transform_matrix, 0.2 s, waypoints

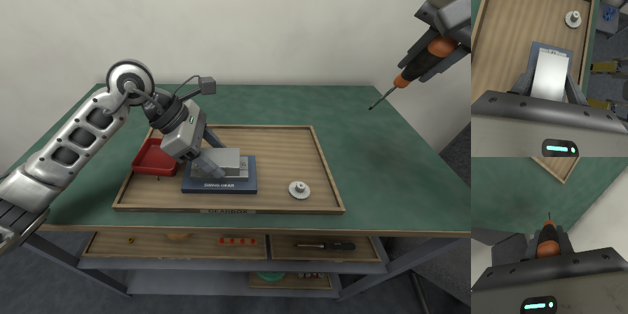R 472 -275 239, 49 -6 -87, 62 73 30, 29. L 409 55 64, 2 -59 -81, -100 -3 0, 61. Base. Head 3 46. Camera 120 4 376, 69 4 -72, 6 -100 0
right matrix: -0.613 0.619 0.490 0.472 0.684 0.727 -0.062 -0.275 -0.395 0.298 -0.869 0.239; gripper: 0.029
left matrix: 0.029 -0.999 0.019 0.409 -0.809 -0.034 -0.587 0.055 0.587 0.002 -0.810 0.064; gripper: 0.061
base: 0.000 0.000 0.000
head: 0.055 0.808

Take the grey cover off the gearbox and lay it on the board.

right matrix: -0.613 0.619 0.491 0.472 0.684 0.726 -0.062 -0.275 -0.395 0.298 -0.869 0.239; gripper: 0.019
left matrix: 0.029 -0.999 0.019 0.409 -0.809 -0.034 -0.586 0.054 0.587 0.002 -0.810 0.064; gripper: 0.045
